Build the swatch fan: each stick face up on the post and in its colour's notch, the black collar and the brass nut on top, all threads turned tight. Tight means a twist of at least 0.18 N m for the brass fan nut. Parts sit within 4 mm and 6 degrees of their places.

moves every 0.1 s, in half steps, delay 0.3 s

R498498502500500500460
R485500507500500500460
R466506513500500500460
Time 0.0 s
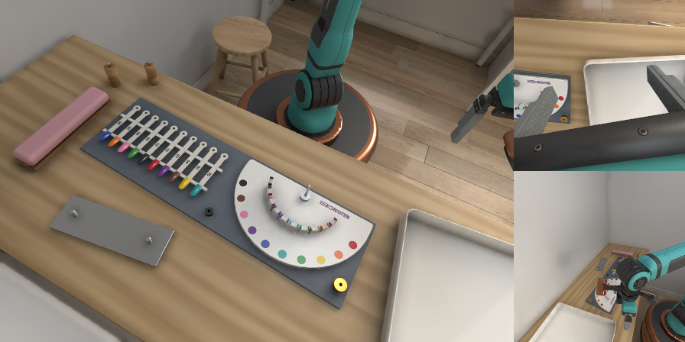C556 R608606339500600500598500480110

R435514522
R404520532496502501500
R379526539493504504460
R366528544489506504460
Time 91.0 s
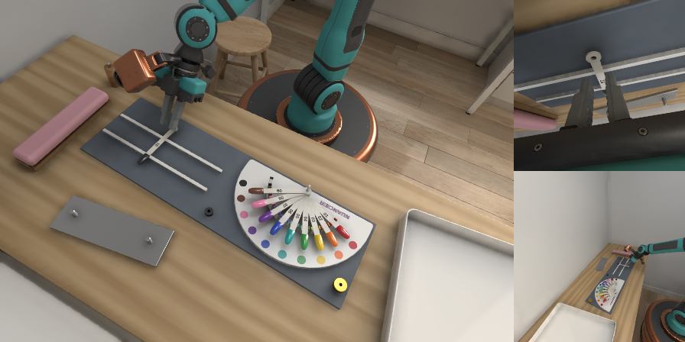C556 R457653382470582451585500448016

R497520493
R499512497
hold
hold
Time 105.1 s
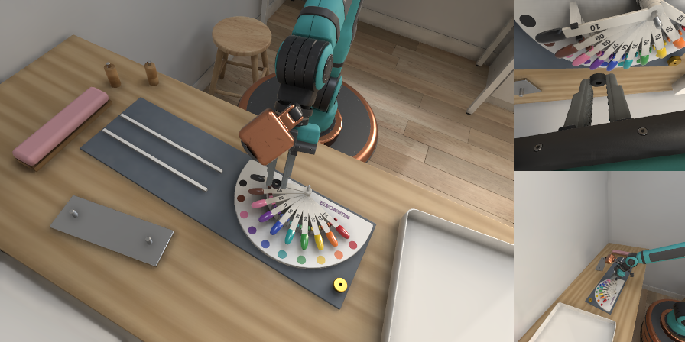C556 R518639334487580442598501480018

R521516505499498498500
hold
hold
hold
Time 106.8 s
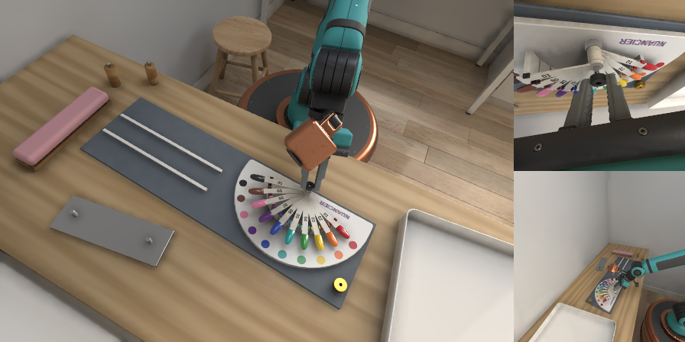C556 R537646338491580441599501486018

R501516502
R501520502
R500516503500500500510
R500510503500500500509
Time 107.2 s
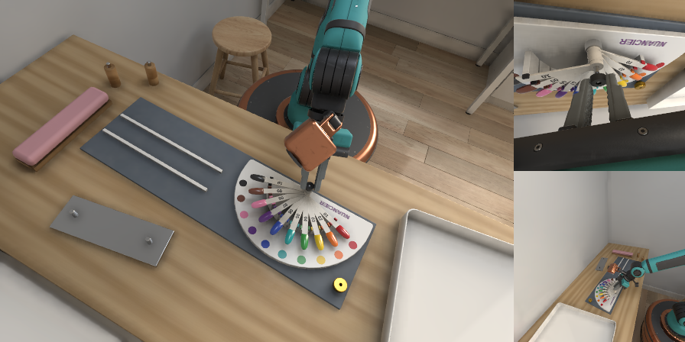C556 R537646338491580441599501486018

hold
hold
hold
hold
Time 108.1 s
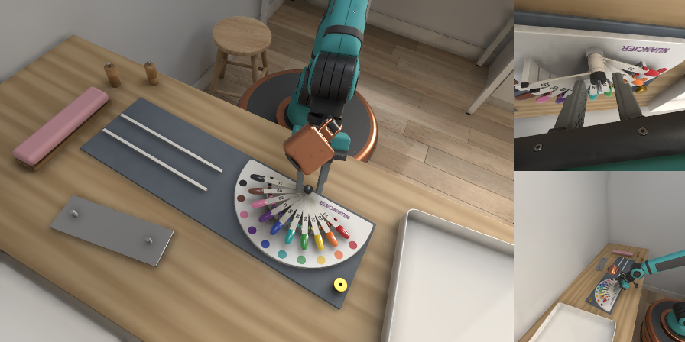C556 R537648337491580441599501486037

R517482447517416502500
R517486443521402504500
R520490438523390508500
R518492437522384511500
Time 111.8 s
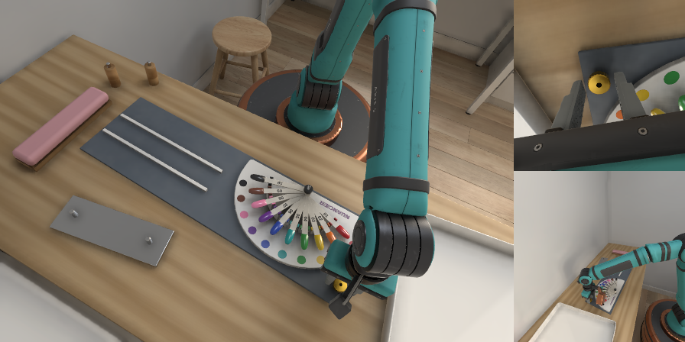C556 R551659292500600500410500543037

R501498502500500500481
hold
hold
hold
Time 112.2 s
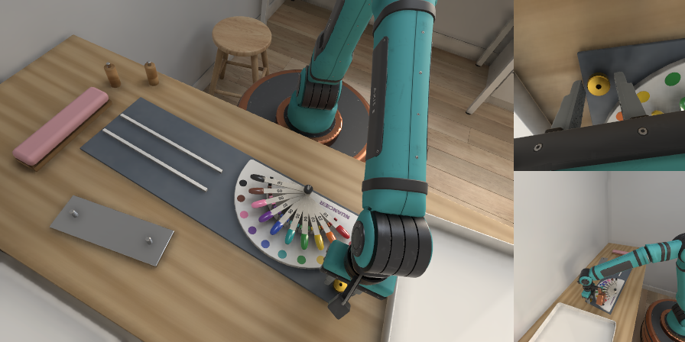C556 R550660292500600500410500543037

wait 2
R501476502
R499450503
R495416513
R491394531
R483394561500502500500
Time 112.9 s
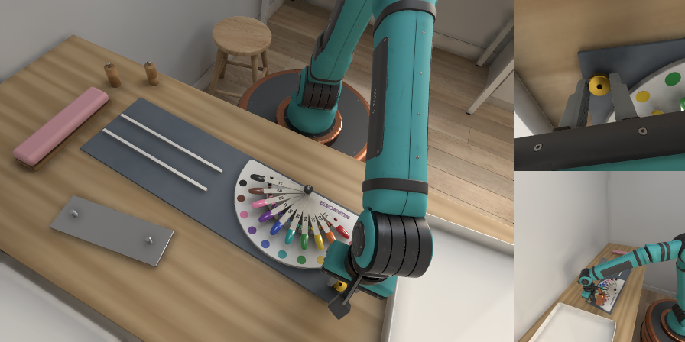C556 R551659292500600500410500543026

R475408592
R468438618500504500500
R464466633
R462484641
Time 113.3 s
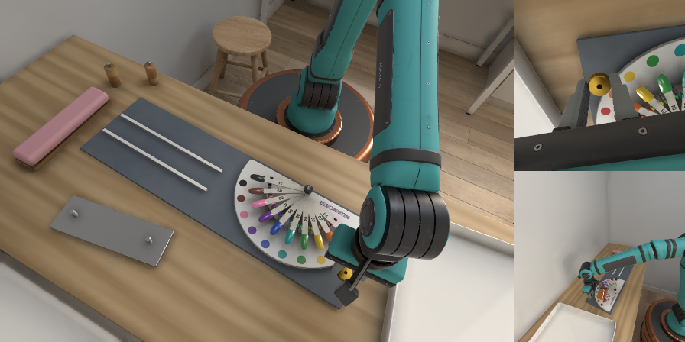C556 R550646295500600500410500543026

R462494644
R463500641500502500500
R465506631
R471516604
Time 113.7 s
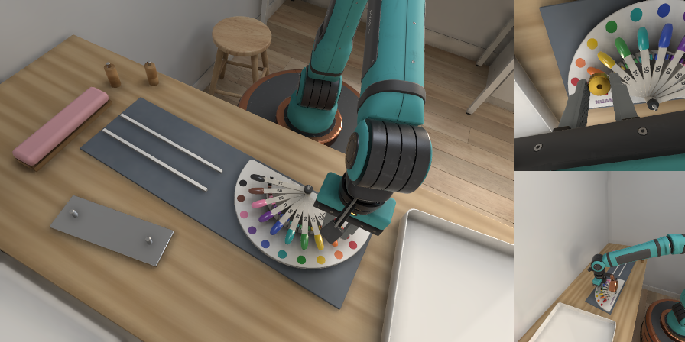C556 R544638314500600499411500545026

R480524572503502501500
R489522541
hold
hold
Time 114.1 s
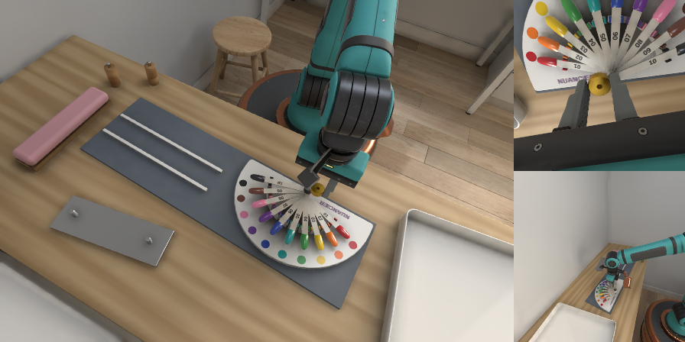C556 R539639335500600499411501545026

hold
hold
R503502501
R502506499
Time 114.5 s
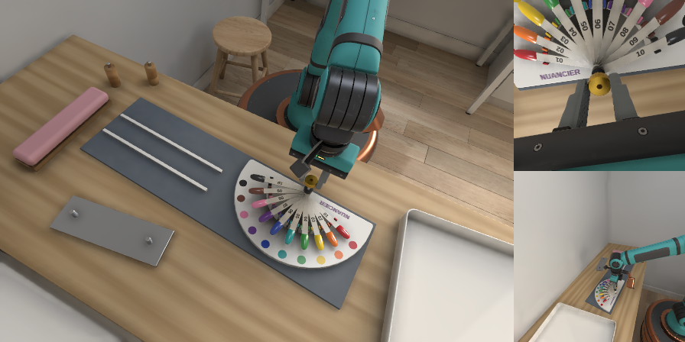C556 R537642340500600500411500546026

R502510499
R500510500
R501510502
R501508502
R501508502
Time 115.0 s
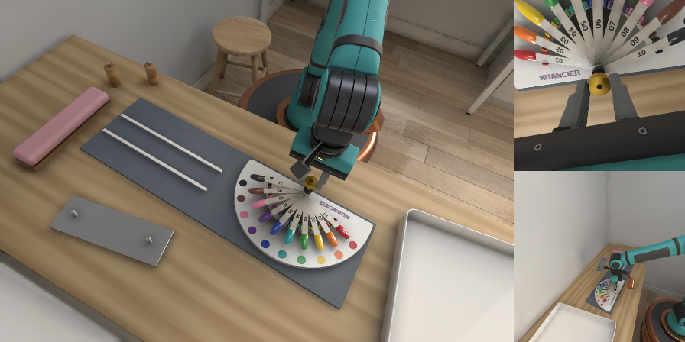C556 R537643339500600500411500546026

R501506502
hold
hold
R501500502500544500500
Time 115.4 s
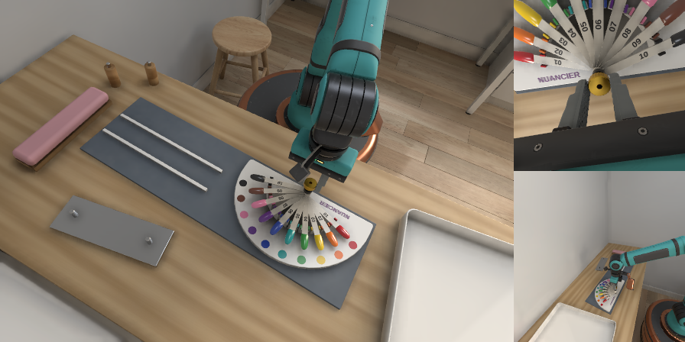C556 R538645339500600500411500546026

R501500502500590500500
R501500502500630500500
R501500502500644500500
R501500501499648501500
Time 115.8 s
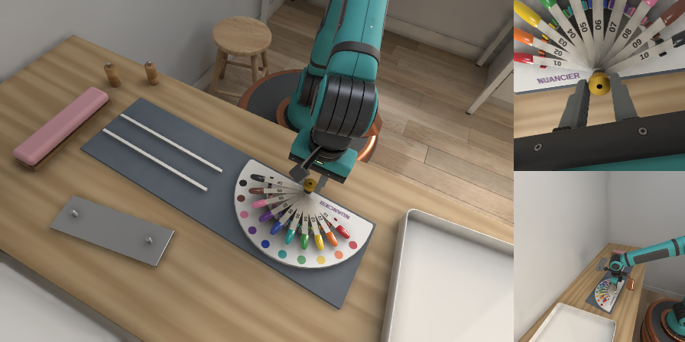C556 R538645339500600500411500546026

R502500501497650501500
R501500503497650501500
R500500502498652500500
R500500502498652500500
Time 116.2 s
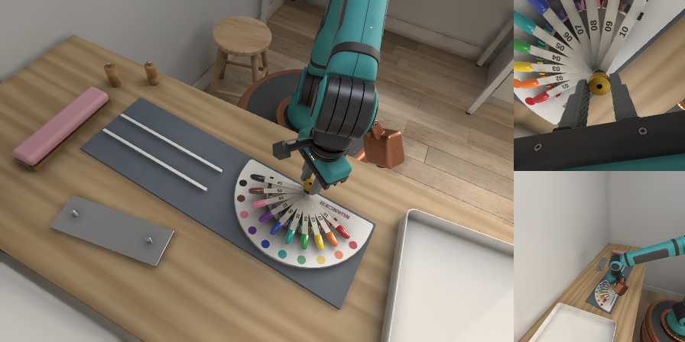C556 R537645339500600501466499594026

R501500502498652501500
R501500502498650501500
R500500500498650501500
R500500500499650502500
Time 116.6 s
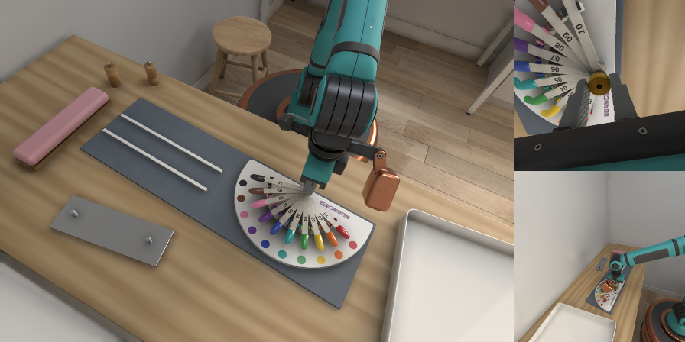C556 R537645339500600501545499589026

R500500500499650502500
R500500500499650502500
R500500500500650502500
R500500500500650502500
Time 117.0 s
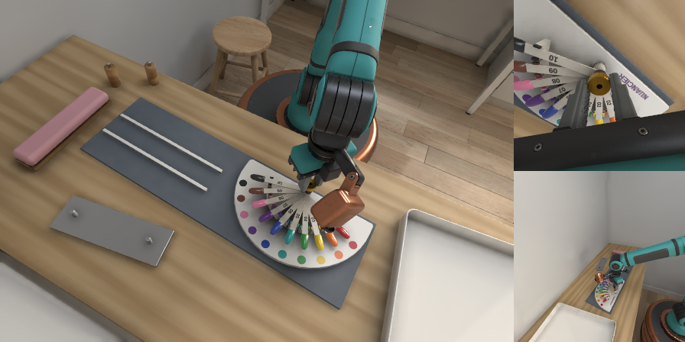C556 R538646339500600500596500529026

R500500500501650502500
R500500500501650502500
R500500500501650502500
R500500500500650500500
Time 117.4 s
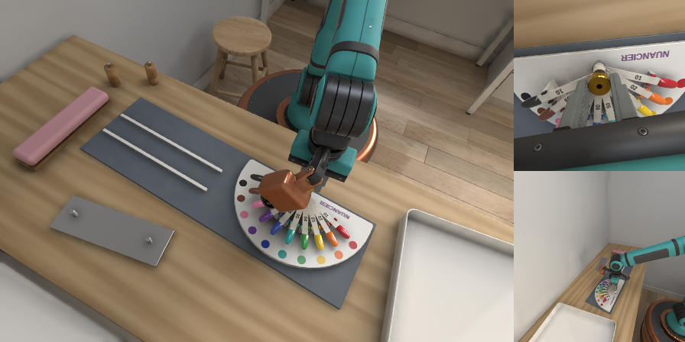C556 R538646339500600500587500450026

R499500502500650500500
R500500502500650500500
R500500502500650500500
R500500502500650500500
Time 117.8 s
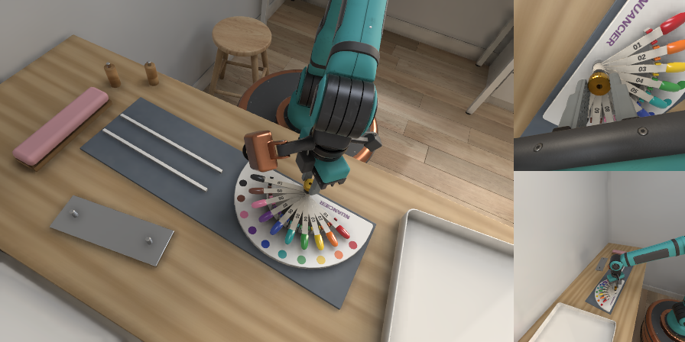C556 R538646339500600500524500403026

R501500502500650500500
R501500502502646499500
R499500501501642499500
R499500502501620498500
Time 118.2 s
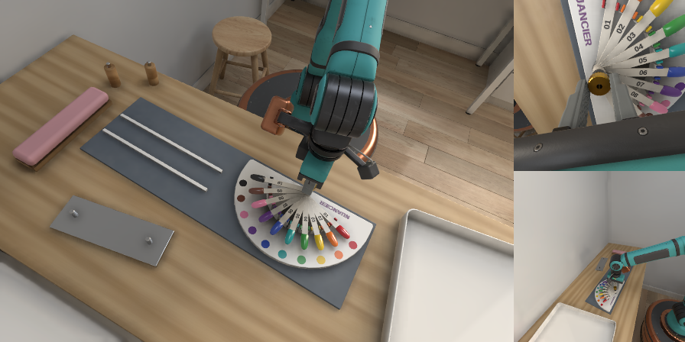C556 R538646339500600499446499416026

R499500502500590500510
R500500502500556500509
hold
hold
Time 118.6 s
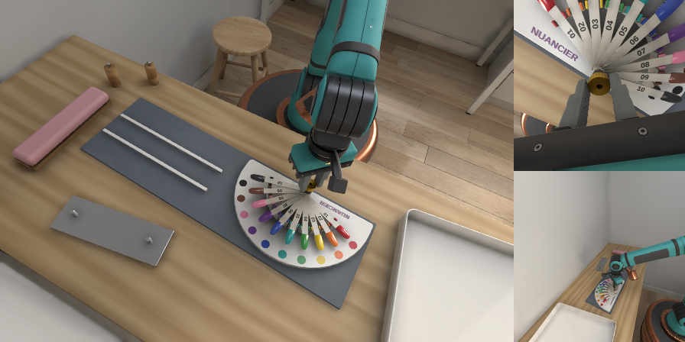C556 R538646339500600500405500470026

hold
hold
R502498502500500500500
hold
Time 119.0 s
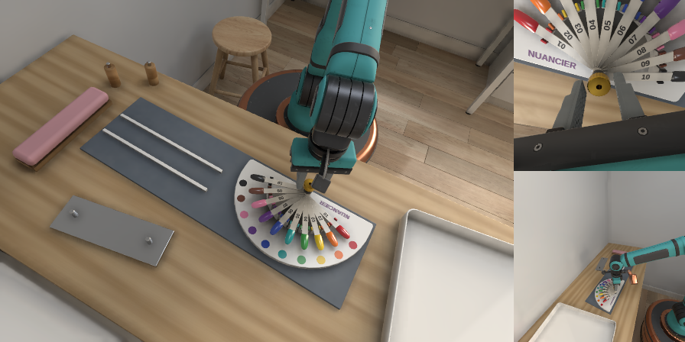C556 R537646339500600500400500502035

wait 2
R500498500500454500500
R500498500500410500500
R500498500500370500500
R500498502500356500500
R499496502500352500500
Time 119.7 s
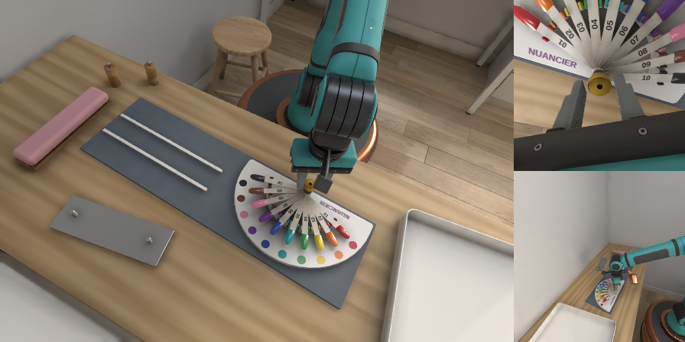C556 R538646339500600500400500492035

R501496503500350500500
R500498503500350500500
R501498502500350500500
R501498502500350500500
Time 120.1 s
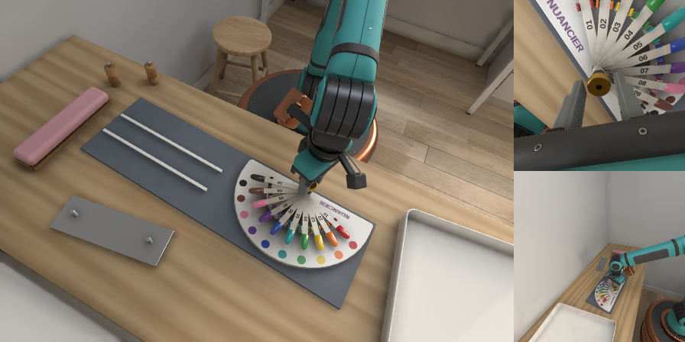C556 R537646339500600500433500426035

R500498502498350500500
R500498502498350500500
R500498502498350500500
R499498502500350500500
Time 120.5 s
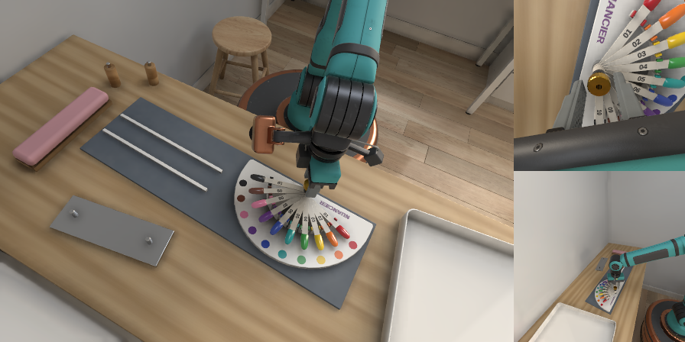C556 R538646339500600501508501400035

R502498501500350500500
R501498501500350500500
R501496502499350498500
R499496503499350498500
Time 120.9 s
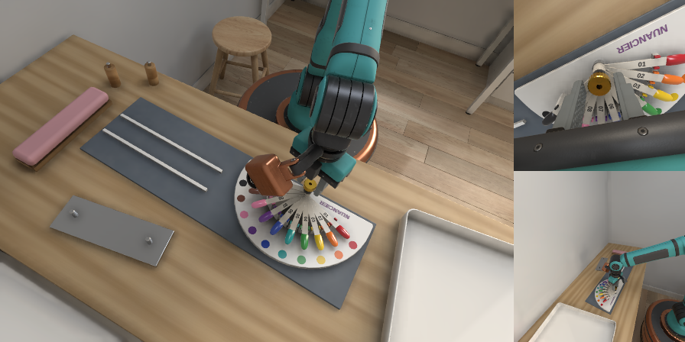C556 R537646339500600500578501438035

R498498502500350498500
R500498502500350500500
R500498502500350500500
R502498501500350500500
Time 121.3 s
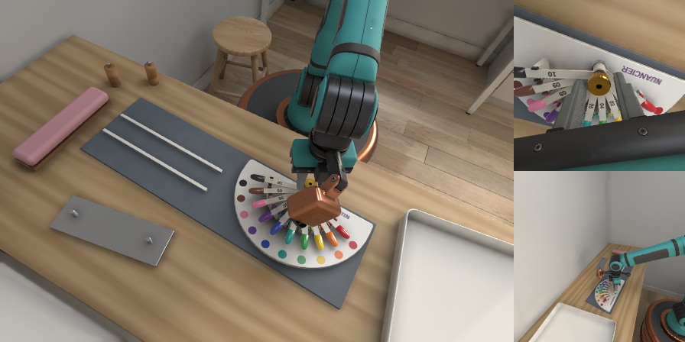C556 R538646339500600500599500514035

R502498501501350498500
R501498502500350497500
R501498502501350497500
R499498503499350498500
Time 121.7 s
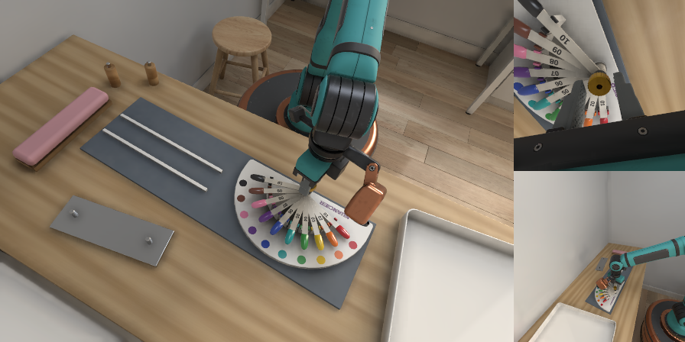C556 R538646339499600500566500575035

R500498502500350500500
R500498500500354500500
R500498500500358500500
R500498500500380500500
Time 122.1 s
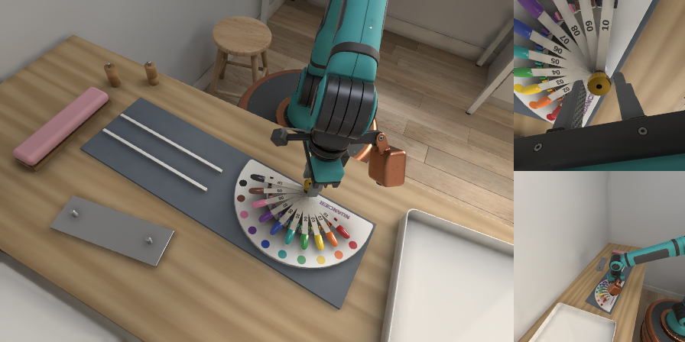C556 R538646339500600500480500598035

R500498503500410500482
R501498502501444502500
hold
R501498502
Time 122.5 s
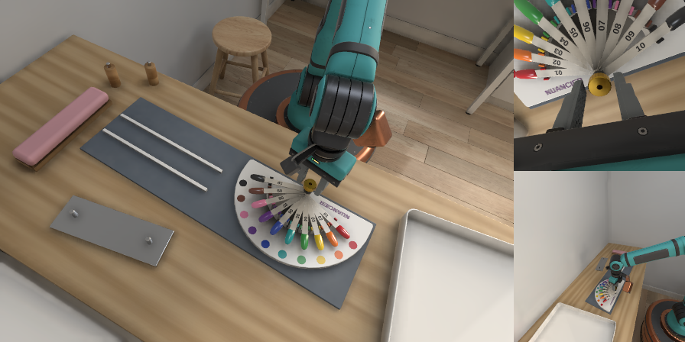C556 R537646339500600500420500560035

hold
R501498502500528500500
R501498502500572500500
R501498502500614500500
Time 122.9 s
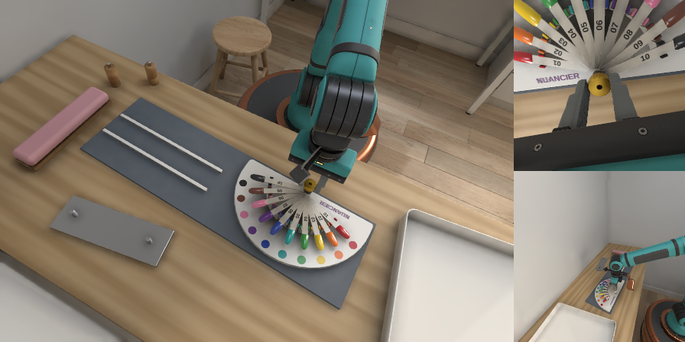C556 R538646339500600500410500544026

R501498502500638500500
R501498501500646500500
R502498501500648500500
R501498503498650499500
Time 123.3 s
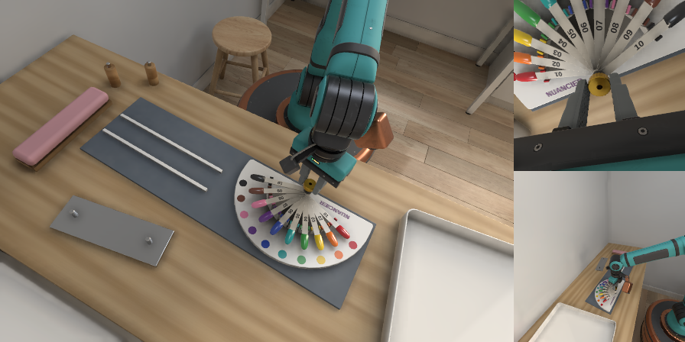C556 R537646339500600500433500574026

R501498502498650500500
R500498502498650502500
R500498502498650502500
R501498502499650503500
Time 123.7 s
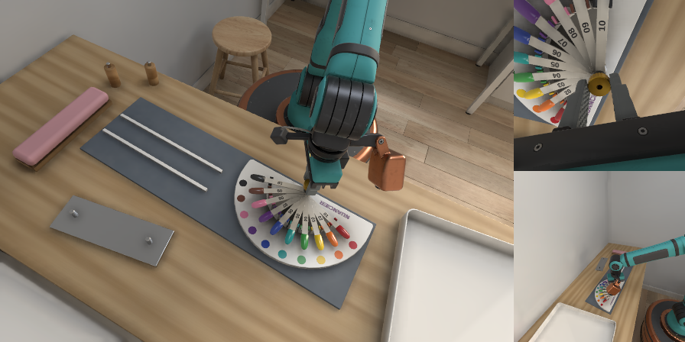C556 R537646339500600501507499600026

R501498502498650501500
R500498500499650501500
R500498500499650502500
R500498500499650502500
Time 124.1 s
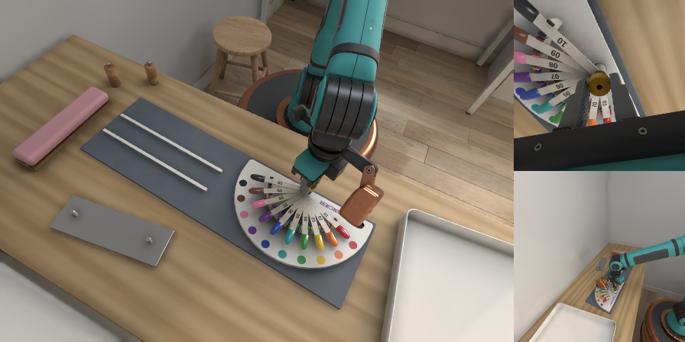C556 R537646339500600501577500563026

R500498500500650502500
R500498500500650502500
R500498500500650502500
R500498500501650502500
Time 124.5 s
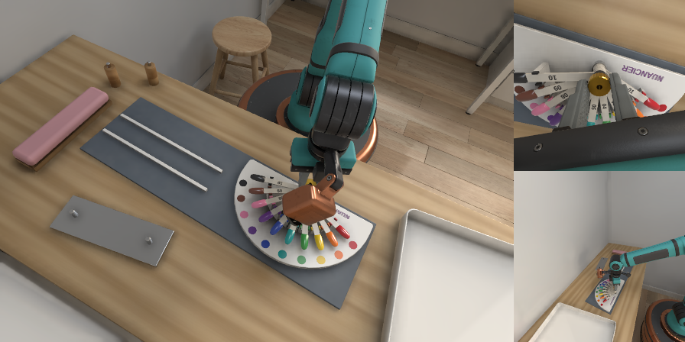C556 R538646339500600500599500487026

R500498500498650501500
R500498500499650501500
R499498502499650502500
R499498502500652500500
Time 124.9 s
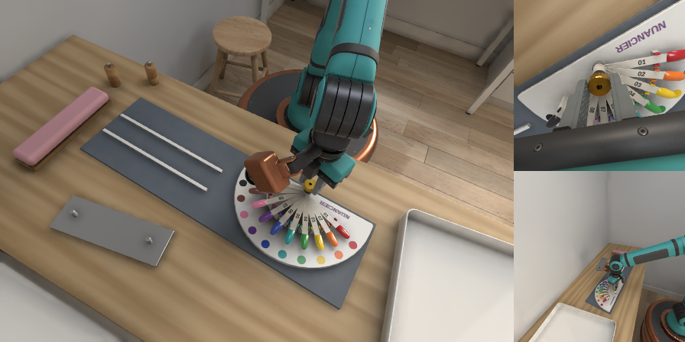C556 R538646339500600500567500426026

R500498502500652500500
R500498502500650500500
R501498502502650499500
R501498502502648499500
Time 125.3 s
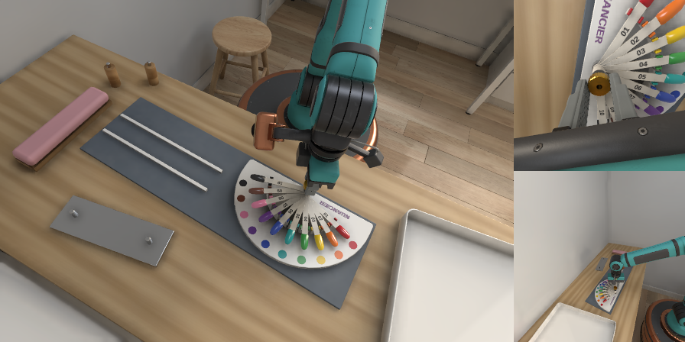C556 R538646339500600499481499402026

R501498502502644499500
R500498500500630500500
R500498500500602500500
R500498500500570500510
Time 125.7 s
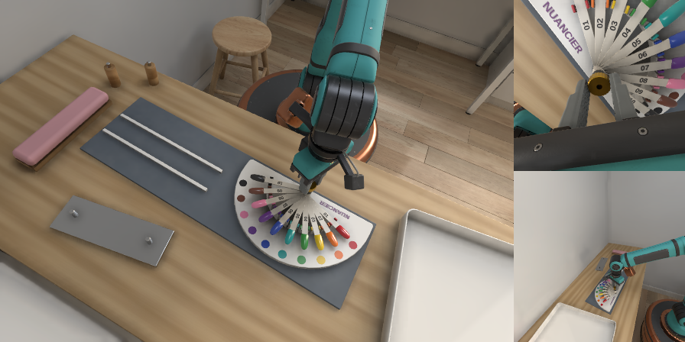C556 R538646339499600500422499438026

R500498502500540500509
R500498502
hold
hold
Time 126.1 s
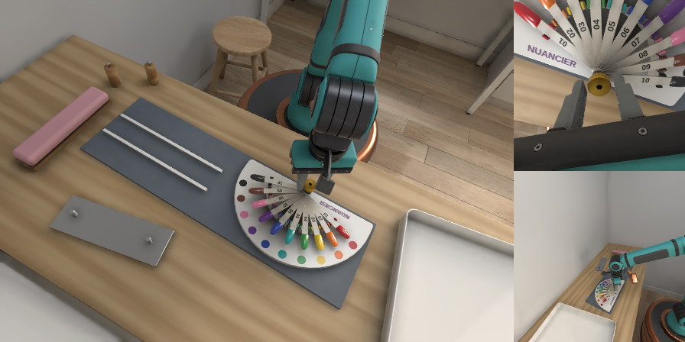C556 R538646339499600500400499497036

hold
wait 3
R500498502498454500500
R500498502500408498500
R500498502500370498500
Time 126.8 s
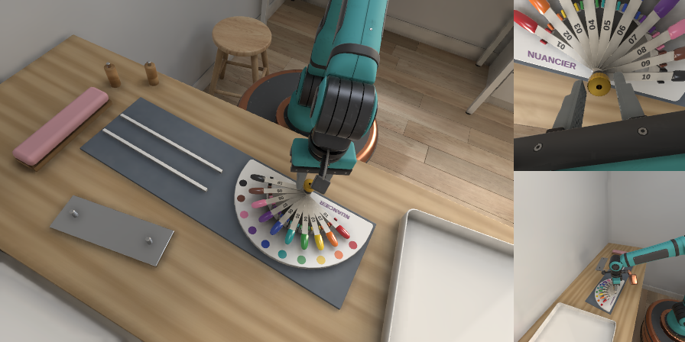C556 R537646339499600501400499502035

R502498500500356500500
R502498501500352500500
R502498501500350500500
R500498503500350500500
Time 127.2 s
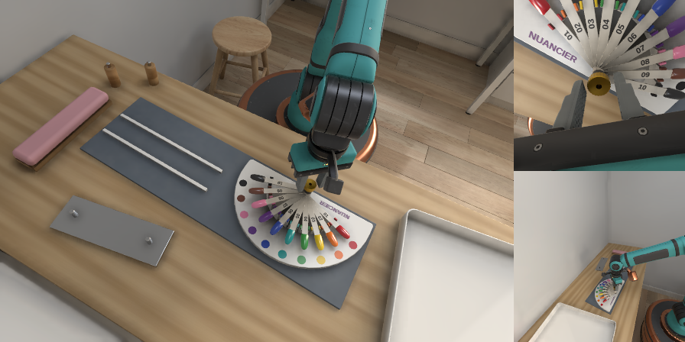C556 R537646339500600500406500467035

R500498503500350500500
R501498502498350501500
R500498502498350500500
R500498502498350500500
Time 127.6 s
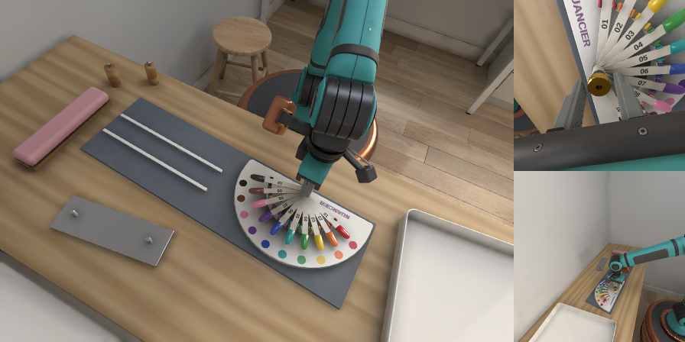C556 R538646339500600501449501414035

R500498502500350500500
R499498502500350500500
R502498501500350500500
R501496501499350499500
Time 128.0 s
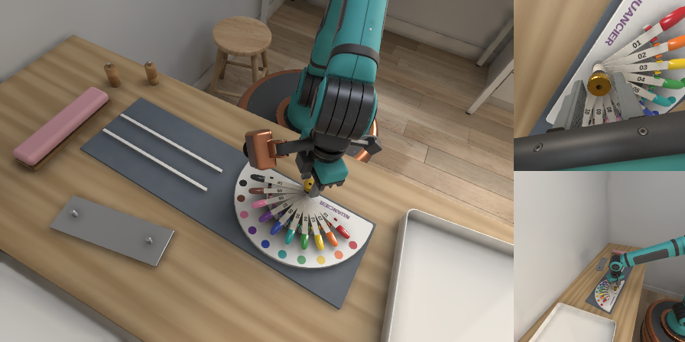C556 R538646339500600500538500407035

R501496502499348498500
R501498502499348498500
R500498502500350498500
R500498502500350500500
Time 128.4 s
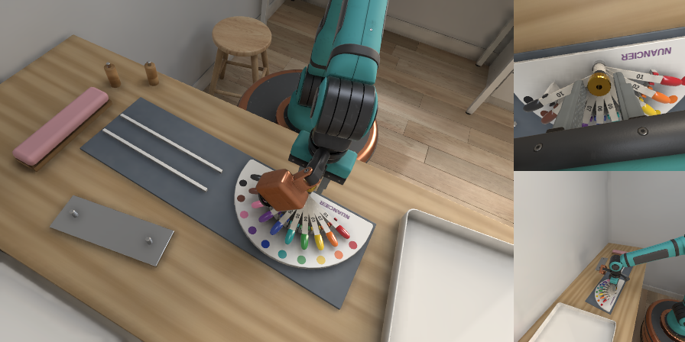C556 R538646339499600501593501464035

R500498502500350500500
R499498502500350500500
R499498502501350498500
R500498500502350499500
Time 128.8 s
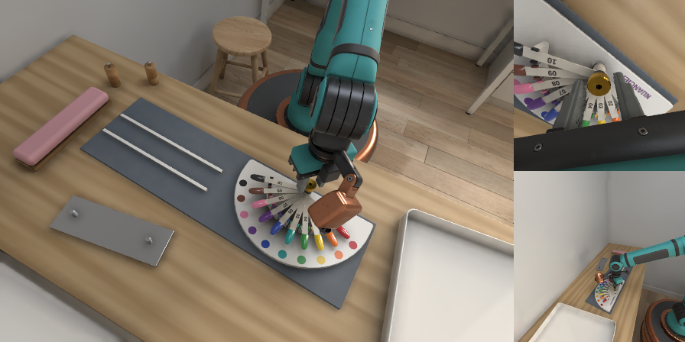C556 R538646339500600500590500543035

R501498502501350497500
R501498502499350498500
R500498502500350498500
R500498502500354500500
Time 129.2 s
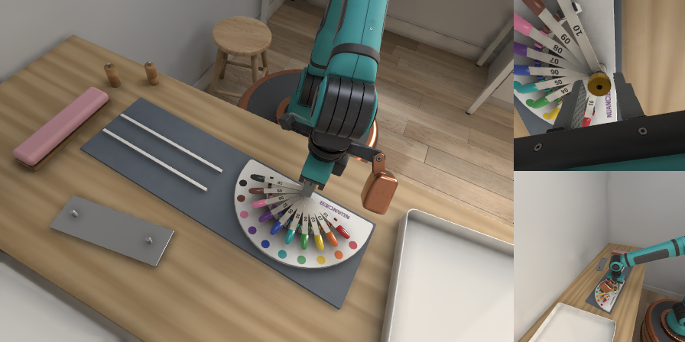C556 R537646339499600500530500595035

R500498500500358500500
R502498501500380500500
R502498501500410500482
R501498502501444502500
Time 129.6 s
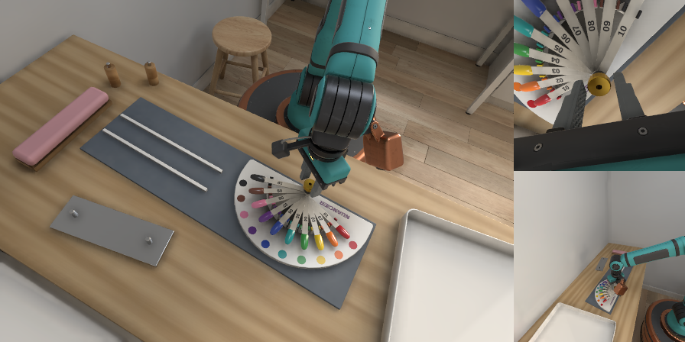C556 R537646339500600500452500588035

hold
hold
hold
R501498502500528500500
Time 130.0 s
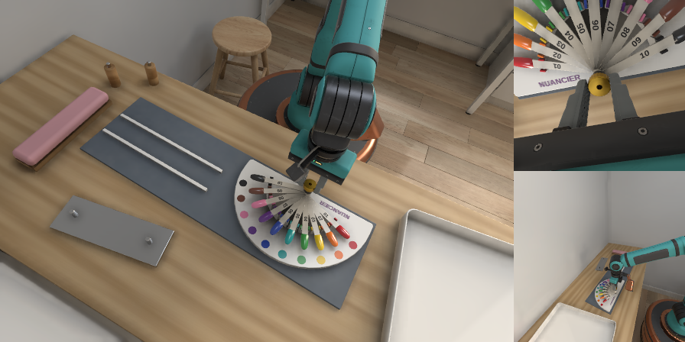C556 R538646339500600500412500548026

R501498502500572500500
R501498502500614500500
R501498502500636500500
R501498501500646500500
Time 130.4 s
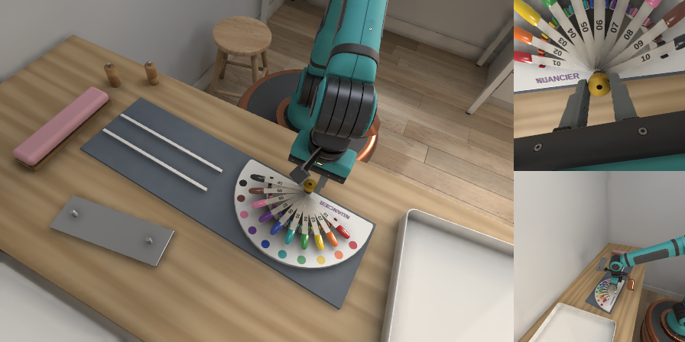C556 R538646339500600500410500544026

R502498501499648502500
R499498502499650502500
R500498502500650502500
R500498502498650500500
